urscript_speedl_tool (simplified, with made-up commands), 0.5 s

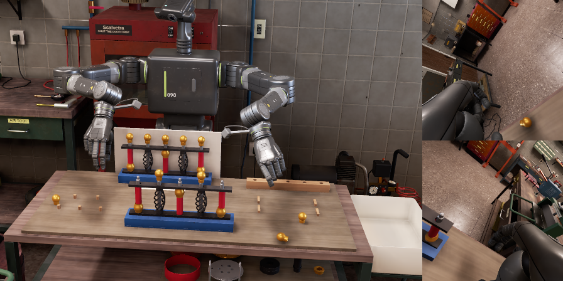R -322 679 1587, 0 100 -6, -13 -6 -99, 56, tips 15 11 125, 24 82 126, 6 82 126, -10 40 66, -22 39 59. L 197 694 1475, 32 94 -9, -1 10 100, 26, tips 17 -18 107, 17 -75 108, 6 -43 75, -10 -40 66, -21 -39 59. Base. Camera 1755, 1 35 94, 100 -3 0

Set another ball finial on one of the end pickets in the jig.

right: speedl(in_tool([0.000, 0.000, 0.001, 0.00, 0.00, 0.00]), a=5)
right: rq_move(106)
right: set_thumb([0.000, 0.000, 0.000])
right: set_index([0.000, 0.000, 0.000])
right: set_middle([0.000, 0.000, 0.000])
right: set_ring([0.000, 0.000, 0.000])
right: set_little([0.000, 0.000, 0.000])
left: speedl(in_tool([-0.013, -0.036, 0.104, 0.16, -0.49, 0.45]), a=5)
left: rq_move(195)
left: set_thumb([0.000, -0.002, -0.001])
left: set_index([0.001, 0.008, -0.001])
left: set_middle([0.000, 0.000, -0.002])
left: set_ring([0.000, 0.000, 0.000])
left: set_little([0.000, 0.000, 0.000])
set_base([0.000, 0.000, 0.000])
